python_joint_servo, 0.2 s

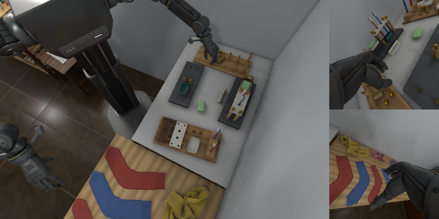R joints -30 129 2 125 46 -28 89, 470 -319 337, 0 0 -100, 100 0 0, 81, tips 13 -10 103, 18 89 104, 3 90 105, -11 90 102, -24 88 86. L joints -46 40 32 100 60 -37 -12, 283 528 116, 1 0 -100, -98 -17 -1, 26, tips 13 -20 105, 20 -58 105, 5 -59 105, -9 -33 55, -18 -33 50. Torso joints 922. Base. Camera 748 12 978, -37 15 -92, 54 84 -8
right.servo_j([-0.532, 2.243, 0.038, 2.177, 0.805, -0.483, 1.549])
right.gripper.move(0.081)
right.move_thumb(0.013, -0.010, 0.103)
right.move_index(0.018, 0.089, 0.104)
right.move_middle(0.003, 0.090, 0.105)
right.move_ring(-0.011, 0.090, 0.102)
right.move_little(-0.024, 0.088, 0.086)
left.servo_j([-0.795, 0.693, 0.562, 1.748, 1.040, -0.650, -0.211])
left.gripper.move(0.026)
left.move_thumb(0.013, -0.020, 0.105)
left.move_index(0.020, -0.058, 0.105)
left.move_middle(0.005, -0.059, 0.105)
left.move_ring(-0.009, -0.033, 0.055)
left.move_little(-0.018, -0.033, 0.050)
torso.move(0.922)
base.move(0.000, 0.000, 0.000)

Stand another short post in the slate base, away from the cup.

right.servo_j([-0.533, 2.243, 0.039, 2.177, 0.805, -0.484, 1.550])
left.servo_j([-0.684, 0.734, 0.590, 1.547, 1.015, -0.665, -0.128])
left.move_thumb(0.013, -0.021, 0.105)
left.move_ring(-0.009, -0.034, 0.055)
base.move(0.000, 0.000, -0.001)
